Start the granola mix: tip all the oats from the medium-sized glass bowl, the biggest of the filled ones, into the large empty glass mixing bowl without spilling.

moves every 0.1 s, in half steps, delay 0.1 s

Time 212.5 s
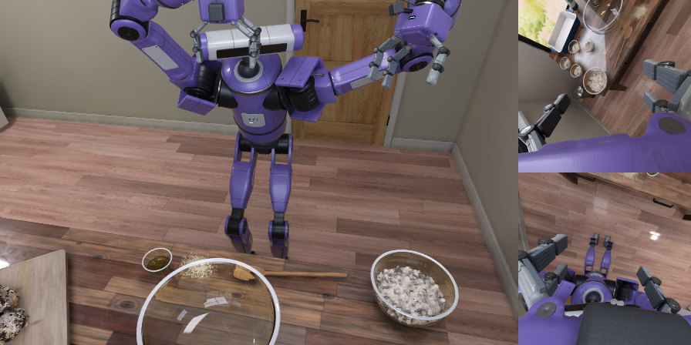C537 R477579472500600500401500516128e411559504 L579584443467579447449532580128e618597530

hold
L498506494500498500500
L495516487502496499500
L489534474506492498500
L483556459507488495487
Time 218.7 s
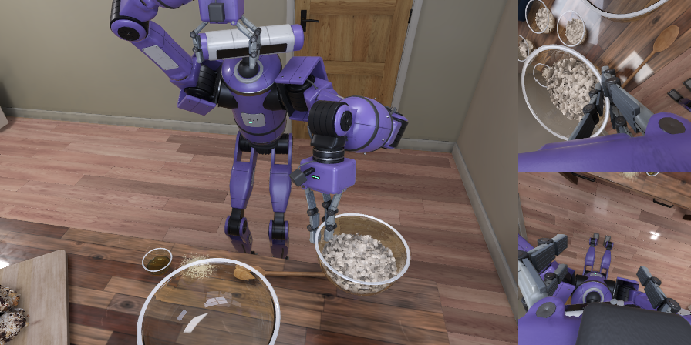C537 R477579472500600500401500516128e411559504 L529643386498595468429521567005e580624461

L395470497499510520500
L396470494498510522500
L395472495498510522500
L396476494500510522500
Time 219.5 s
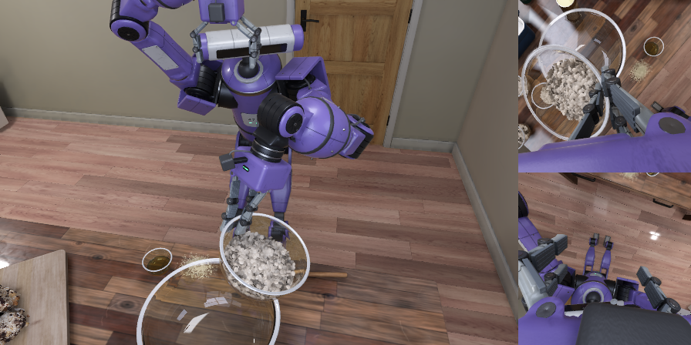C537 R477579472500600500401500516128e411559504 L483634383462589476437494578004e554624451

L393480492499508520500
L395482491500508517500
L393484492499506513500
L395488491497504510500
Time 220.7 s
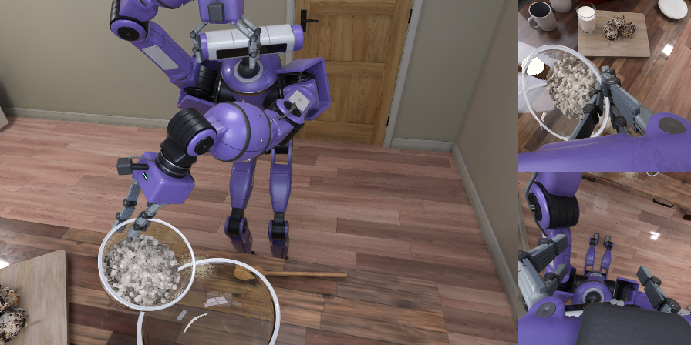C537 R477579472500600500401500516128e411559504 L432630378442580485447477582004e511613453

hold
hold
L506492498498500505500
L509488496498502512500
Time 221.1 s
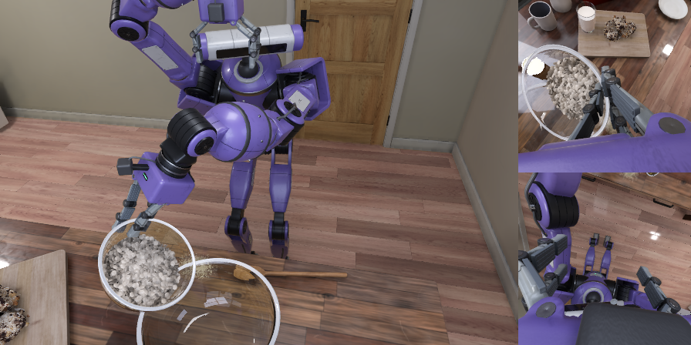C537 R477579472500600500401500516128e411559504 L432630378442580485447477582004e511613453

L517486495502502521500
L521482494505502528500
L529484491508500531500
L531486492508500531500
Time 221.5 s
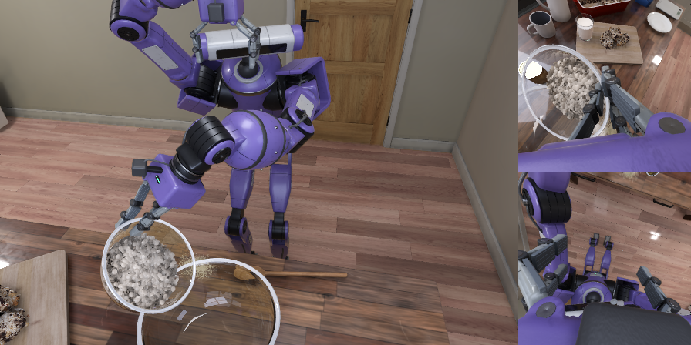C537 R477579472500600500401500516128e411559504 L435628377430571488452467581004e518619450

L531490492506500530500
L531492492506502530500
L529494492507500527500
L529496491506500526500
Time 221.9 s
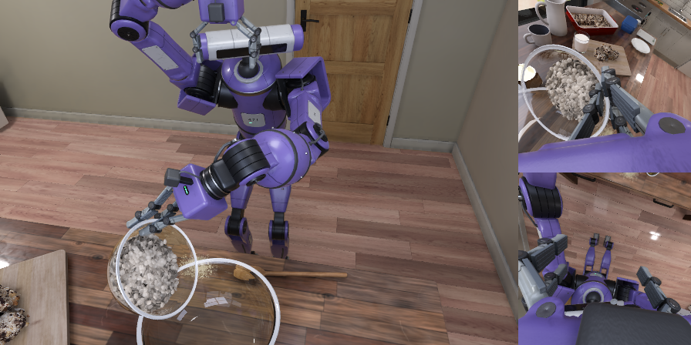C537 R477579472500600500401500516128e411559504 L442626375416553493463451579004e528628448

L527496493505500524500
L529498492505500524500
L531498492506500526500
L530498490506500526500
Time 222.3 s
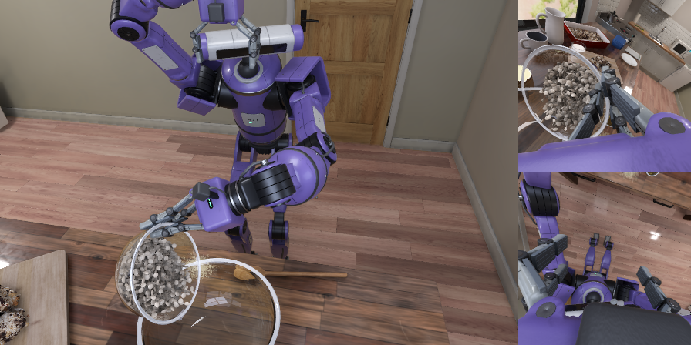C537 R477579472500600500401500516128e411559504 L448627373407537496472440575004e534636448

L530498490505500524500
L531498492505500524500
L531498492506500526500
L531498492506500526500
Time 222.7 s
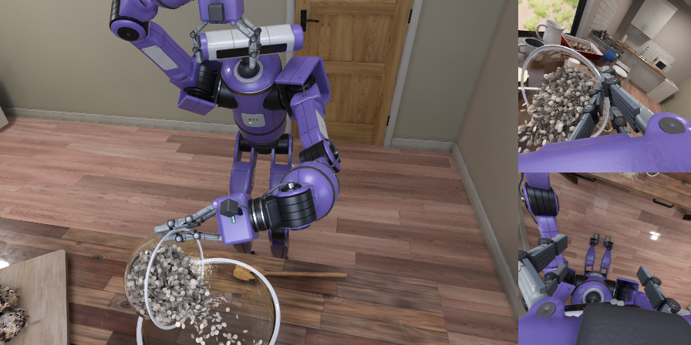C537 R477579472500600500401500516128e411559504 L455627371402520497484432571004e537643449

L531496492506500526500
L531494492506500526500
L530494490506500526500
L532492489506500526500
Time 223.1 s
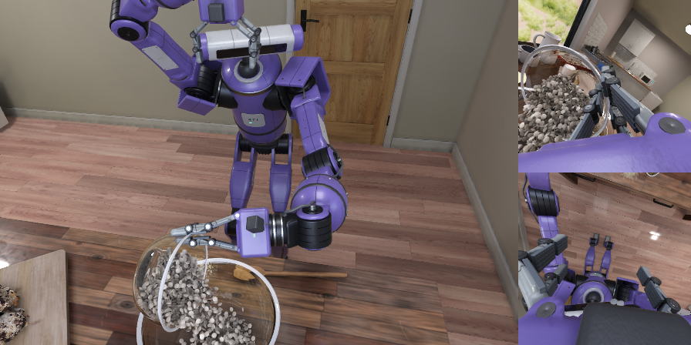C537 R477579472500600500401500516128e411559504 L462627369400502498497426567004e539648450

L533490491506500526500
L533490491506500526500
L531488492507500527500
L531484492507500527500
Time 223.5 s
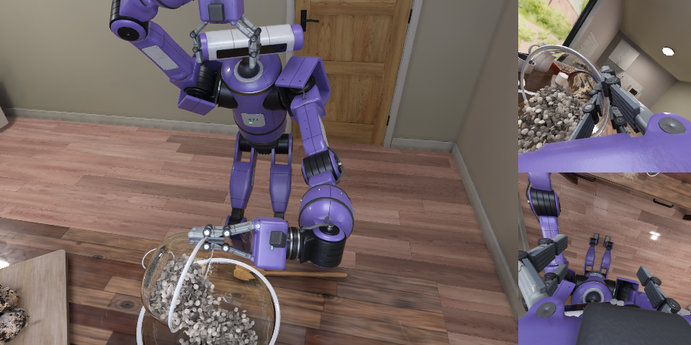C537 R477579472500600500401500516128e411559504 L469626366401484498511423563004e539650450

L531480492507500527500
L533474491507500527500
L535468490507500527500
L534464488508500529500
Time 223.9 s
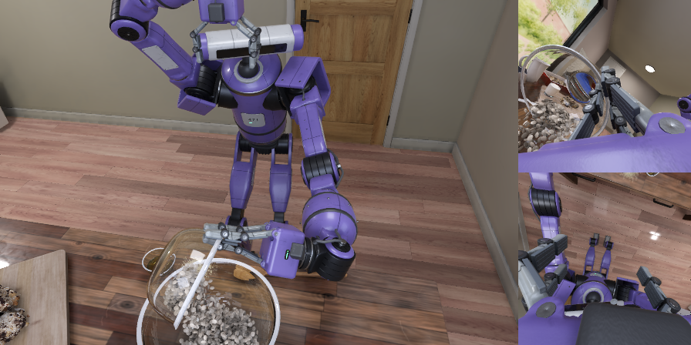C537 R477579472500600500401500516128e411559504 L476622364407465496527423558004e538651450

L530462490507500527500
L526464494508500525500
L520470496506500519500
L512482497503500512500
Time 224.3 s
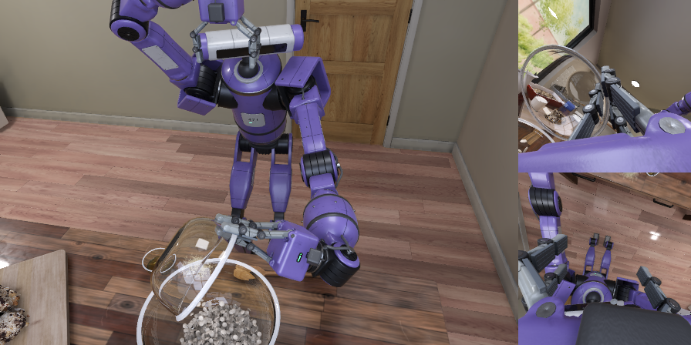C537 R477579472500600500401500516128e411559504 L483614361415448493541426553004e537650450

L504488500499500509500
hold
hold
hold
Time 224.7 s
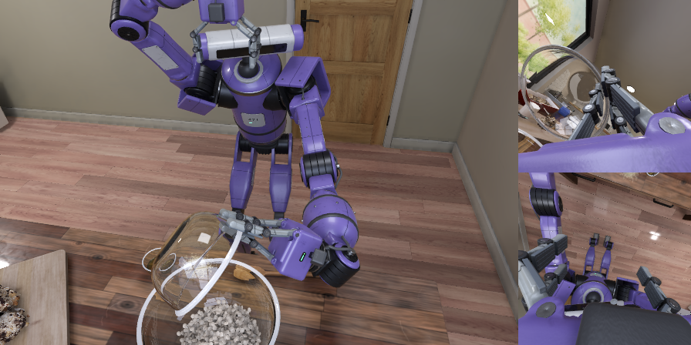C537 R477579472500600500401500516128e411559504 L485612361418444492545427552004e537650450

hold
hold
hold
L500496504500500504500
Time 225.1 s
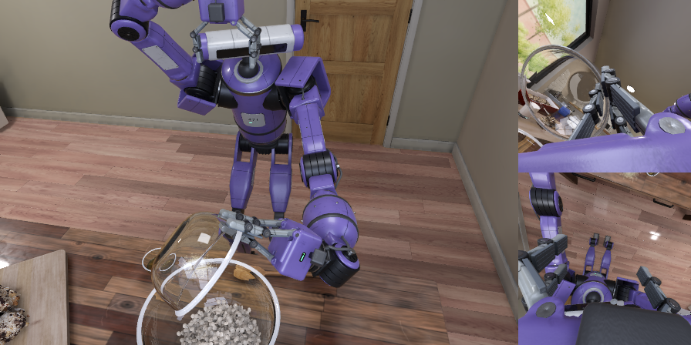C537 R477579472500600500401500516128e411559504 L485612361418444493545427552004e537650450

hold
hold
hold
hold
